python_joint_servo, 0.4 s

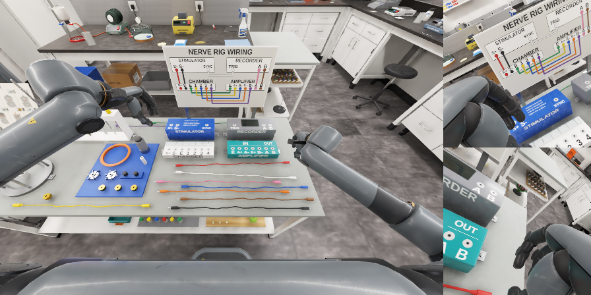R joints 6 61 -27 116 23 -66 61, 542 -333 108, -1 -1 -100, 96 -27 -1, 13, tips 18 24 108, 25 63 109, 6 44 74, -13 41 66. L joints 9 78 -2 139 63 -67 58, 509 227 336, 8 -25 -96, -100 3 -9, 31, tips 17 -22 124, 25 -69 125, 6 -69 125, -13 -40 67. Torso joints 715. Base. Head 0 52. Camera 126 0 662, 62 0 -79, 0 -100 0
right.servo_j([0.106, 1.062, -0.475, 2.029, 0.408, -1.160, 1.065])
right.gripper.move(0.013)
right.move_thumb(0.018, 0.024, 0.108)
right.move_index(0.025, 0.063, 0.109)
right.move_middle(0.006, 0.044, 0.074)
right.move_ring(-0.013, 0.041, 0.066)
left.servo_j([0.164, 1.364, -0.028, 2.432, 1.092, -1.167, 1.007])
left.gripper.move(0.031)
left.move_thumb(0.017, -0.022, 0.124)
left.move_index(0.025, -0.069, 0.125)
left.move_middle(0.006, -0.069, 0.125)
left.move_ring(-0.013, -0.040, 0.067)
torso.move(0.715)
base.move(0.000, 0.000, 0.000)
head.move(0.000, 0.907)

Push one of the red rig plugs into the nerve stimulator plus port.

right.servo_j([0.097, 1.031, -0.503, 1.986, 0.364, -1.120, 1.070])
right.gripper.move(0.001)
right.move_thumb(0.018, 0.034, 0.104)
right.move_index(0.025, 0.055, 0.105)
right.move_middle(0.006, 0.044, 0.073)
right.move_ring(-0.013, 0.041, 0.065)
left.servo_j([0.408, 1.169, -0.446, 2.422, 0.760, -1.143, 1.220])
left.gripper.move(0.019)
left.move_thumb(0.018, -0.029, 0.122)
left.move_index(0.025, -0.066, 0.124)
left.move_middle(0.006, -0.067, 0.124)
left.move_ring(-0.013, -0.040, 0.065)
